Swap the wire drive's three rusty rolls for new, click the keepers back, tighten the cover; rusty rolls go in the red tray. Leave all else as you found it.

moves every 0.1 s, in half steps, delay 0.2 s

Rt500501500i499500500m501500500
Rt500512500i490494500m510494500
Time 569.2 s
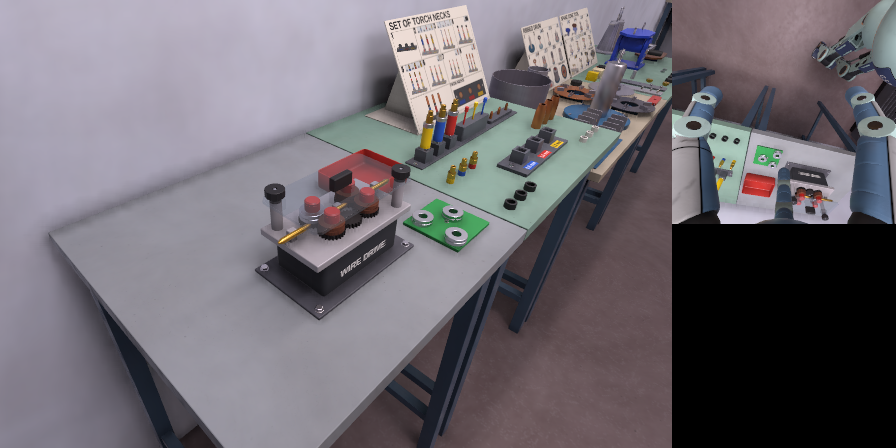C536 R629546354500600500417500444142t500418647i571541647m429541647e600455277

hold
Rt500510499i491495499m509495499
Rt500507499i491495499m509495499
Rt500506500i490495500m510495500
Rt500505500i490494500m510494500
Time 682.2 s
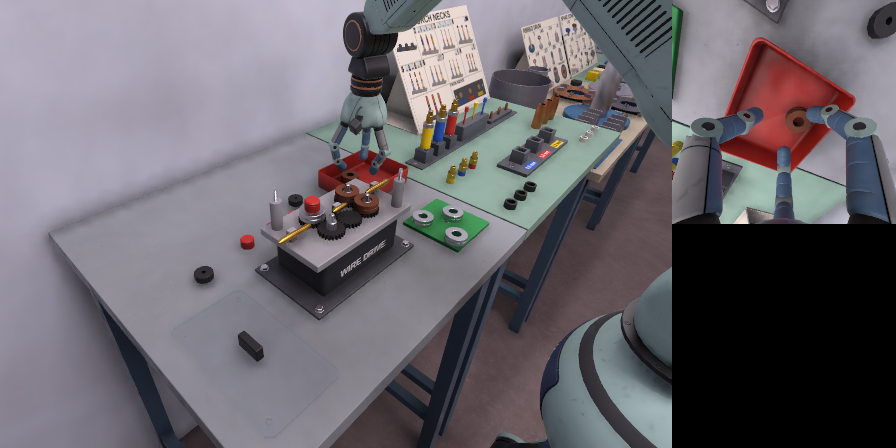C536 R517599444500600500427500568058t500465647i533519647m468519647e556490385

R591456402
R591466400
R592478398499502497500
R592494398
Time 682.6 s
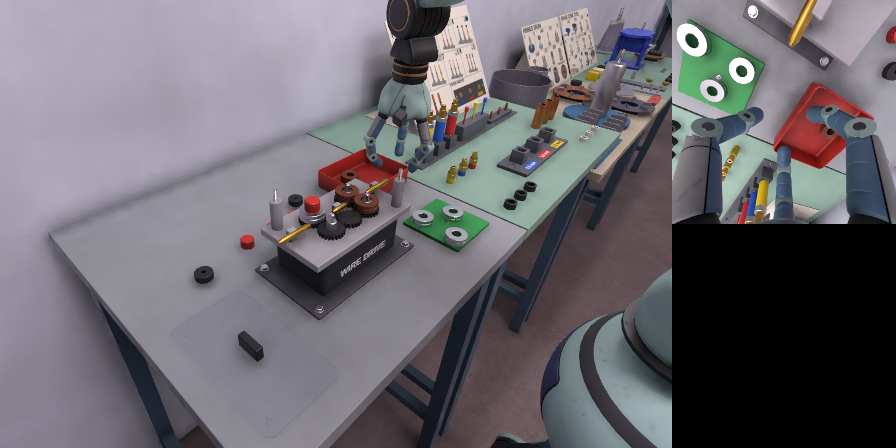C536 R535588425499600501427499568058t500465647i533519647m468519647e568470370

R591518402
R585540408
R559566435
R534580463
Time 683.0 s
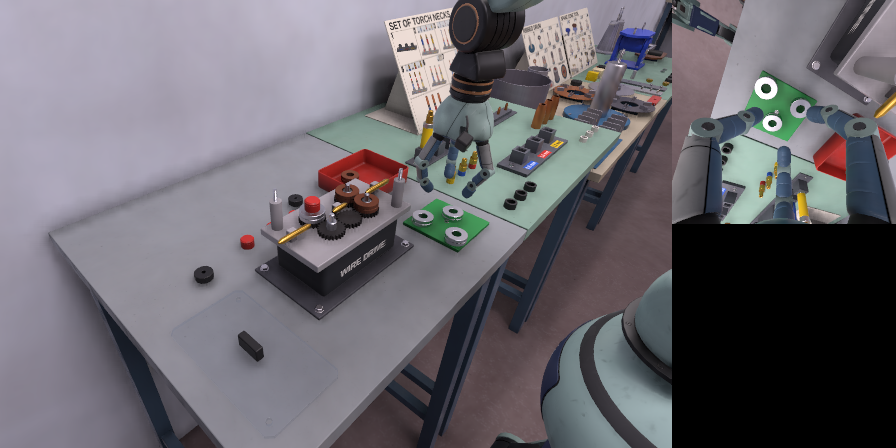C536 R554589402499600501427499569058t500465647i533519647m468519647e579459354

R515556483
R504518495
hold
hold
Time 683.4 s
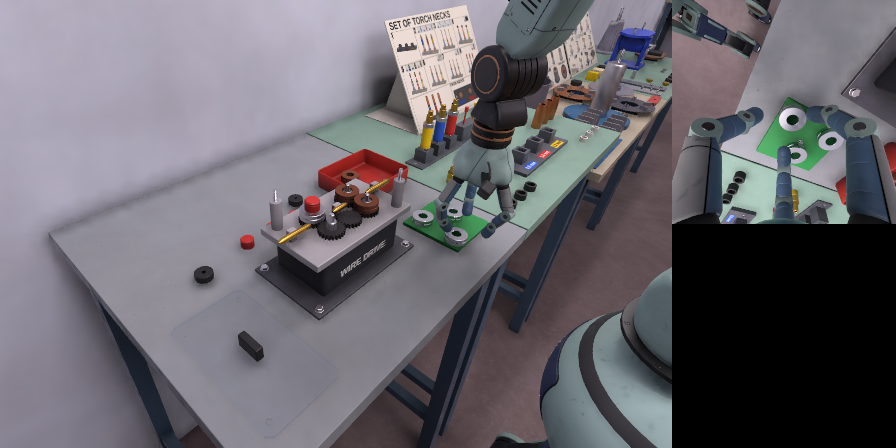C536 R561602395500600500427500569058t500465647i533519647m468519647e577461358

hold
R501516498
R502532496
R501534498
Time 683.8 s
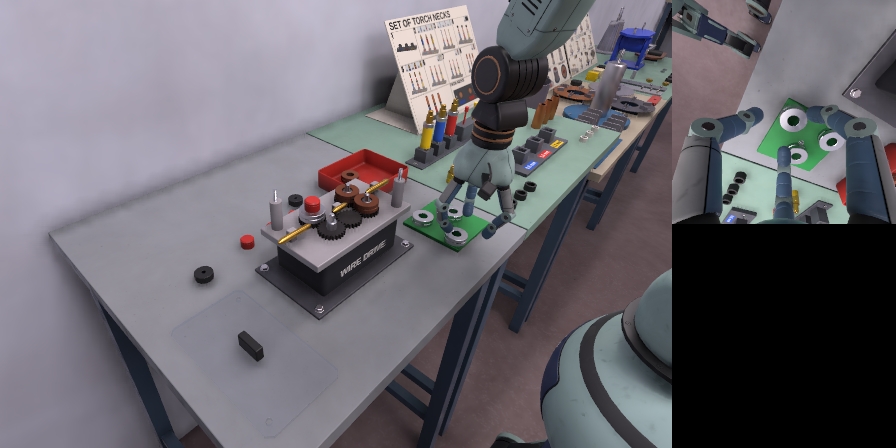C536 R561602395500600500427500569058t500465647i533519647m468519647e577461358

R500524500
R501514498
hold
hold
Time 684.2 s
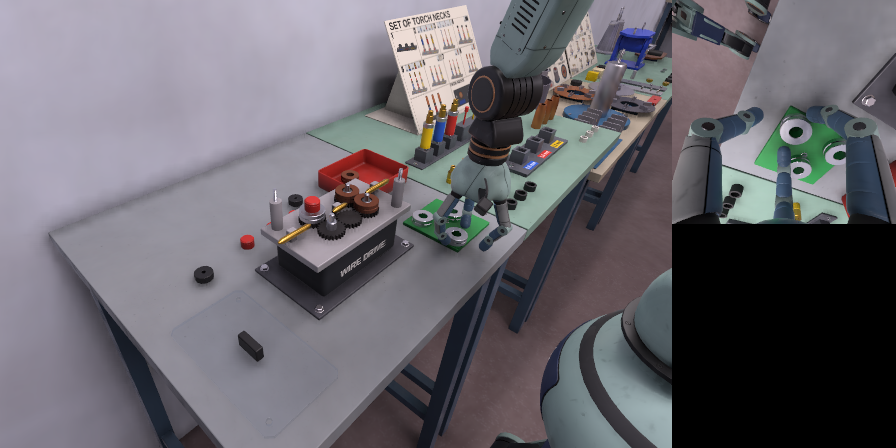C536 R561608395500600500427500569058t500465647i533519647m468519647e574464364

hold
Ri490495502m509495502
Ri492495503m508495503
Ri492495502m508495502
Ri492495502m509495501
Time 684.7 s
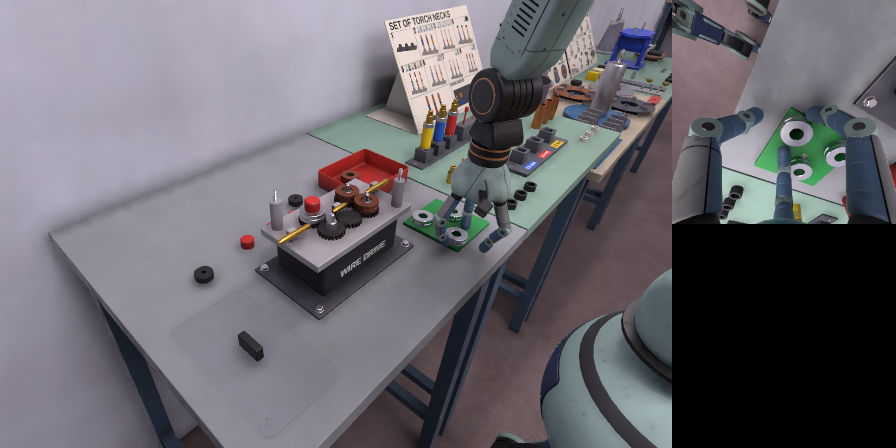C536 R561608394500600500427500569055t500465647i531518647m469518647e574465364

Ri491496501m509496501
Ri490497501m509496501
Ri487497499m511497500
Rm513497499
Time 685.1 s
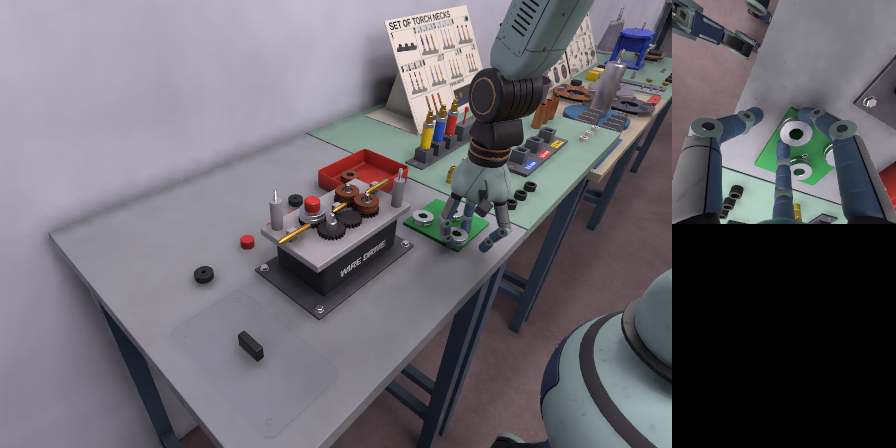C536 R561608394500600500427500569045t500465647i525513651m475513651e574465364

Ri487498498
hold
hold
hold
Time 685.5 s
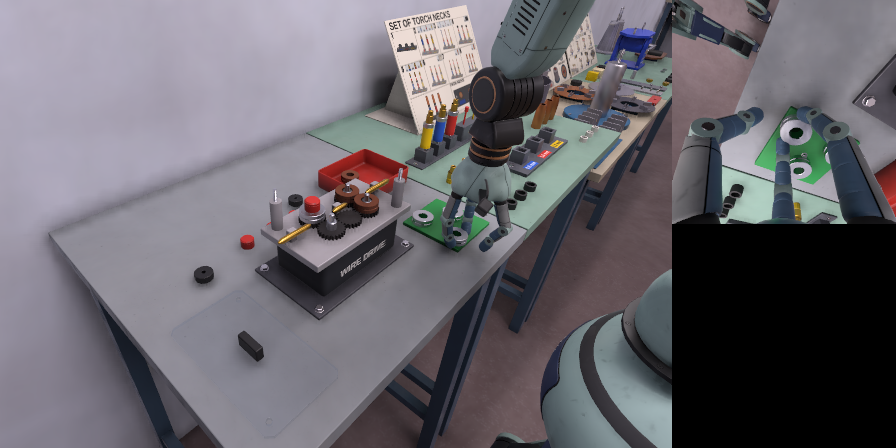C536 R561608394500600500427500569044t500465647i525512654m476512654e574464364

R500484500
R498460499
R491422496
R478392489
R454384480
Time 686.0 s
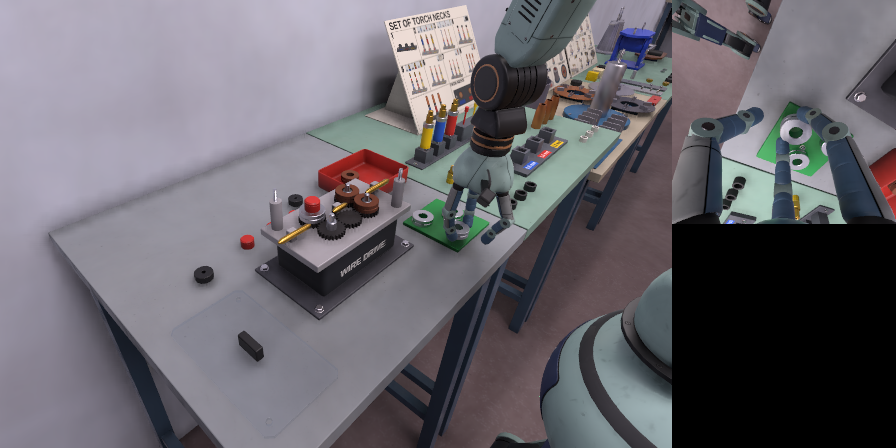C536 R561602394500600500427500569044t500465647i525512654m476512654e576462360

R432394471
R410408465
R396424458497498501500
R385444452
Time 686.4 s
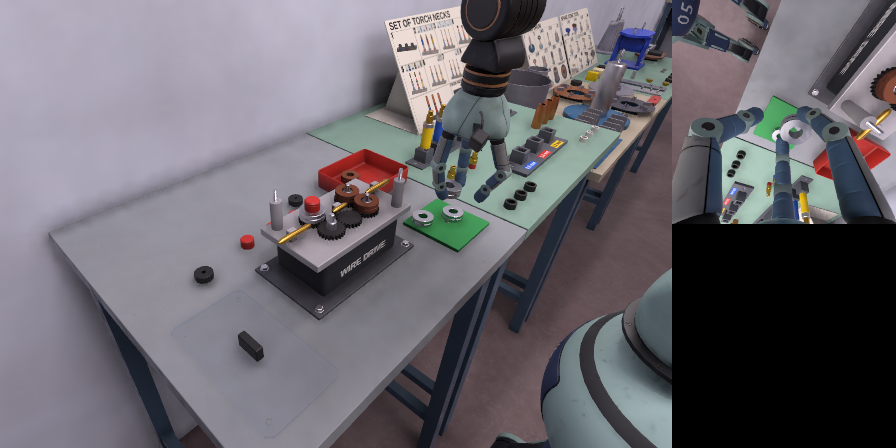C536 R549578389500600501427500569044t500465647i525512654m476512654e585454341

R380462450
R378484449
R380506450
R399540457
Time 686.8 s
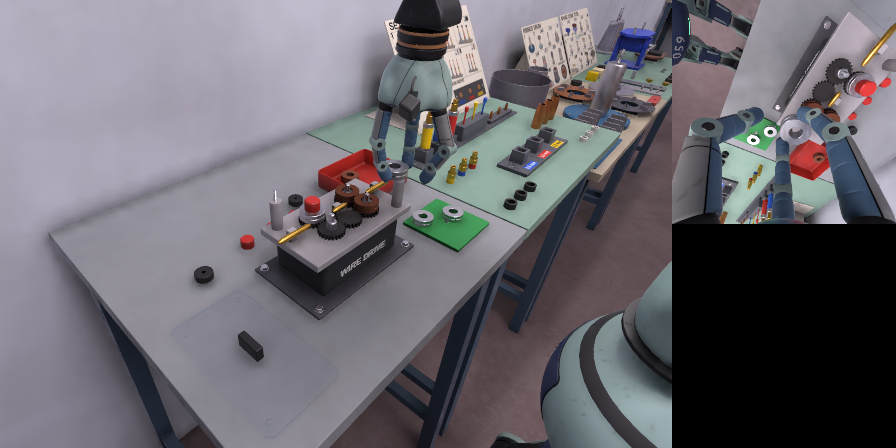C536 R524567380501600501427500568044t500465647i525512654m476512654e583454338

R428566469
R462560486
R487542496
R498522499
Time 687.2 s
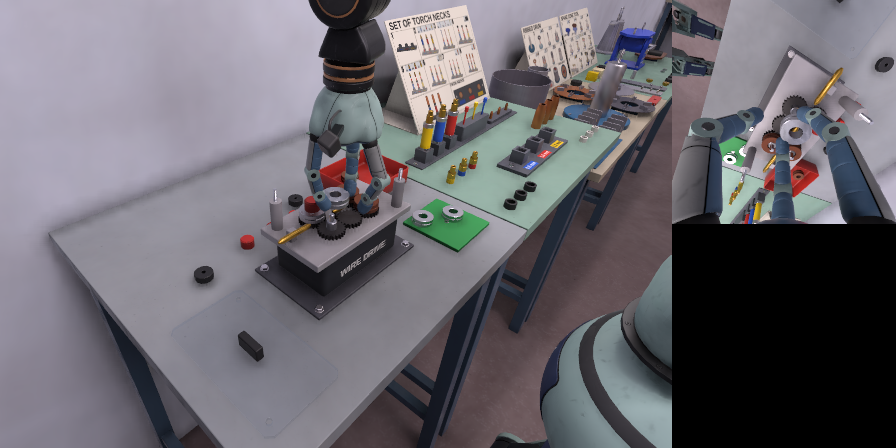C536 R505576372501600500427501568044t500465647i525512654m476512654e568459343

hold
hold
R500500500
hold
R504500497
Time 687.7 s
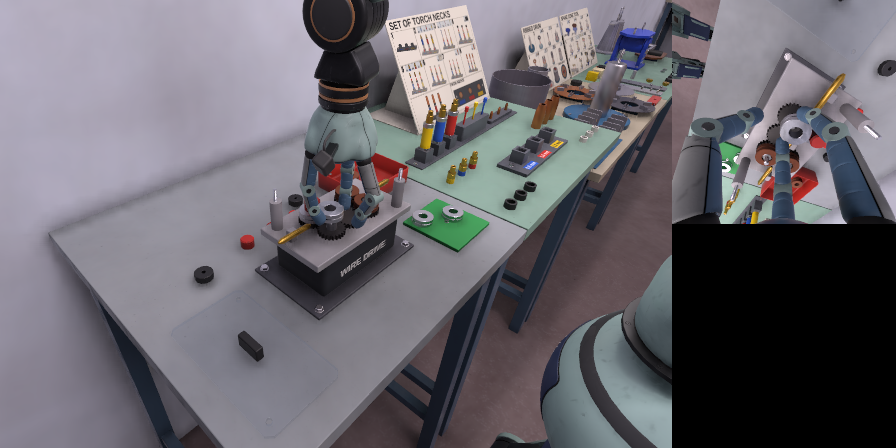C536 R504580372500600500427500568044t500465647i525512654m476512654e564461344

R505500494
R505504494
R502508496
R500510500
R499510502
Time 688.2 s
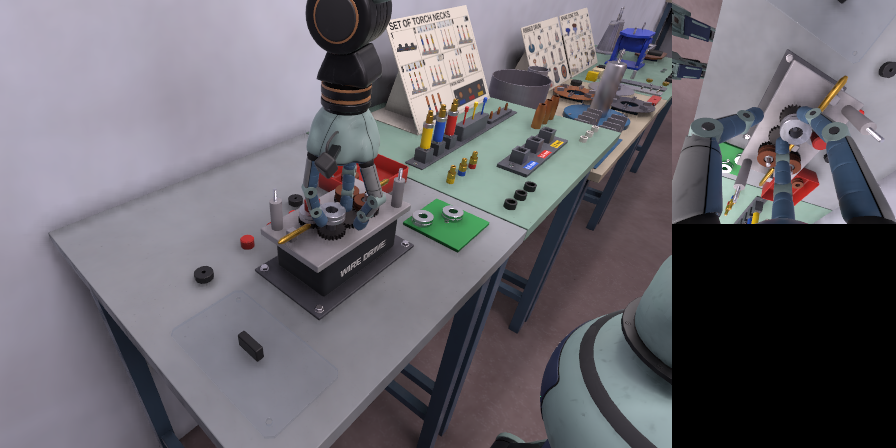C536 R505581371500600500427500568044t500465647i525512654m476512654e565460344

R500512500
R500510500
R500510500
R500510500
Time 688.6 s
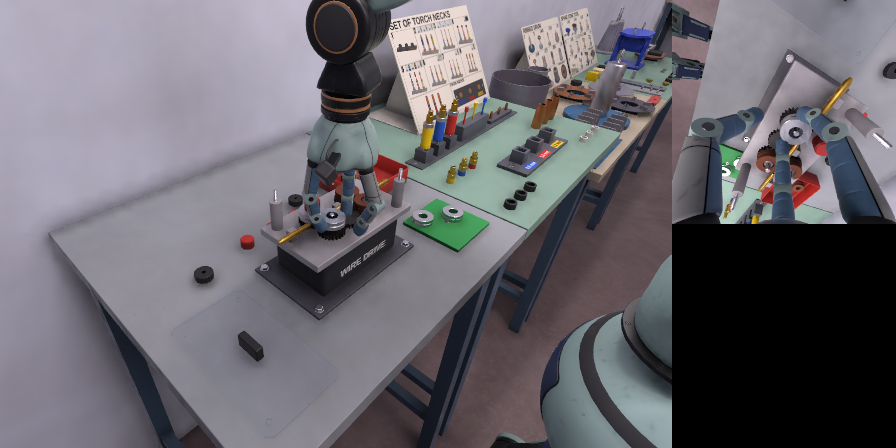C536 R505583371500600500427500568044t500465647i525512654m476512654e563461344

hold
hold
hold
Ri506504499m494504499
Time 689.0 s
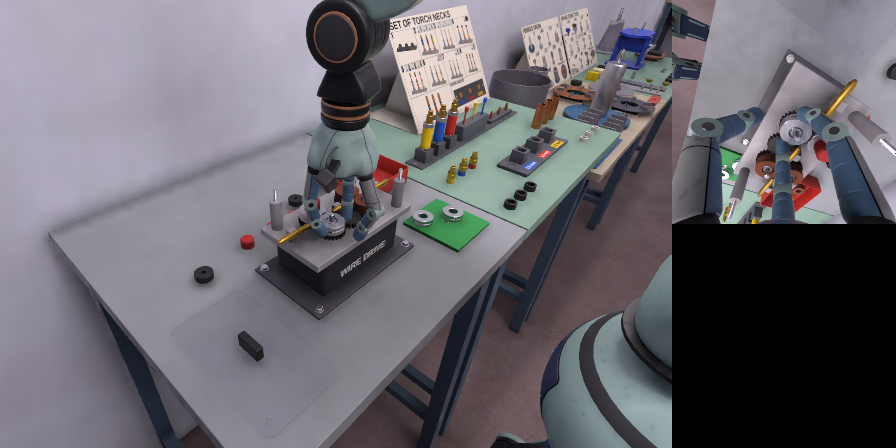C536 R505585371500600500427500568044t500465647i525512654m476512654e562462345

Ri508506498m492506498
Ri507507498m493507498
Ri508506498m493506498
Ri505503497m495503497
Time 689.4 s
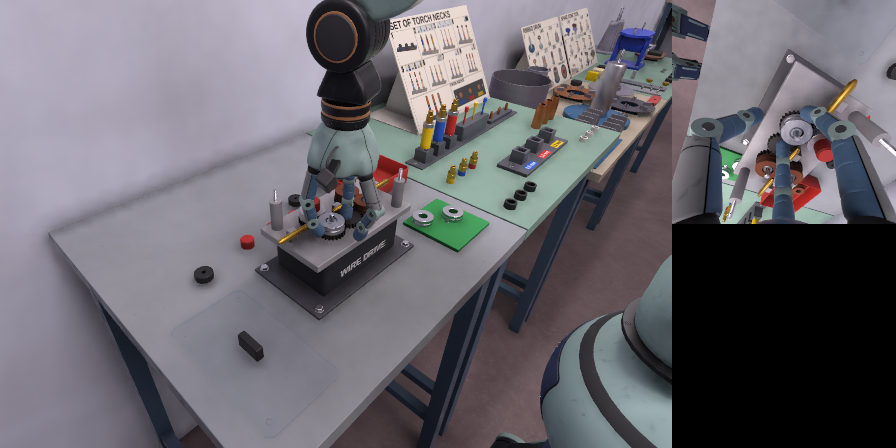C536 R505585371500600500427500568051t500465647i529516652m471515652e562462345

Ri502501497
Ri499500497m500500497
Ri498499497m502499497
hold
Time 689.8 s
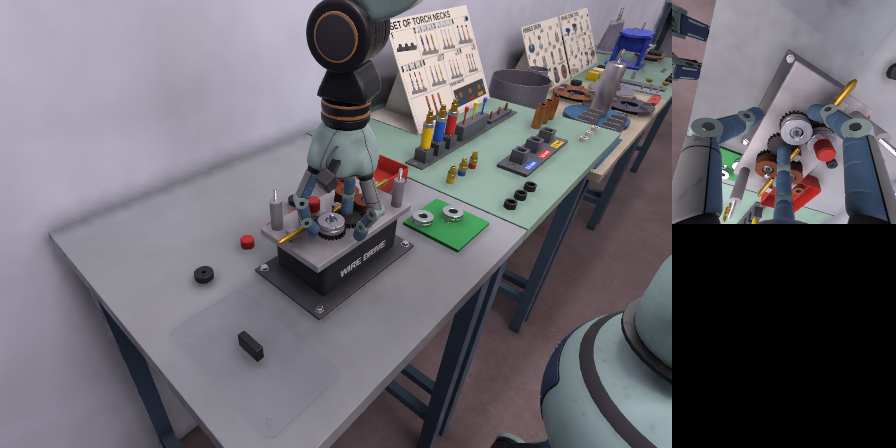C536 R505585371500600500427500568059t500465647i534519649m466519649e562462345

Ri500500499
hold
Rm499501500
R500498500
R500482500
R503464504
R514460516
R527464531
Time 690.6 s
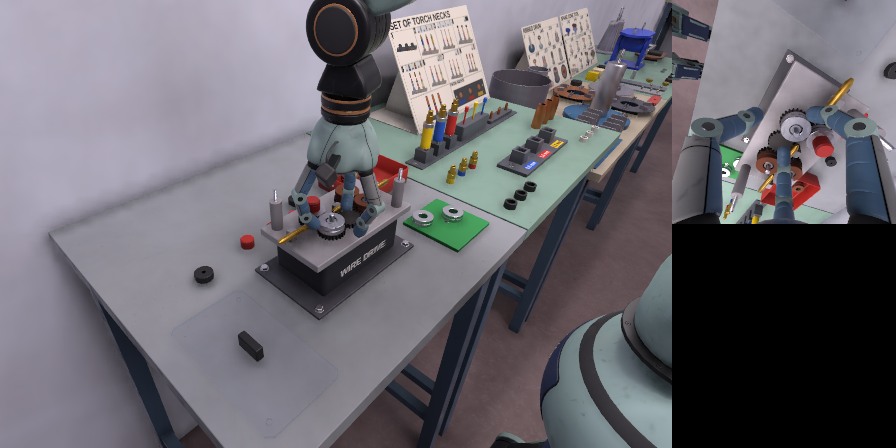C536 R505583371500600500427500568058t500465647i532519647m467519647e563461345

R543478552
R554494567
R546518556
R528540534
